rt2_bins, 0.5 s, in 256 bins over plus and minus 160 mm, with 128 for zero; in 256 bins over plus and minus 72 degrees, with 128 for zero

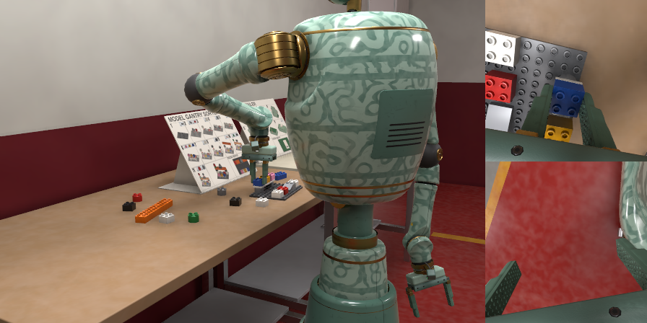R -33 -310 538, -26 -14 -96, 30 93 -21, 110. L 412 69 910, 0 1 -100, 80 60 0, 30. Base. Camera -1038 936 1301, 86 -48 -19, -49 -87 -1

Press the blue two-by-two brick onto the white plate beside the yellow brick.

0 128 128 128 128 128 128 0 128 128 128 128 128 128 156 128 128 128
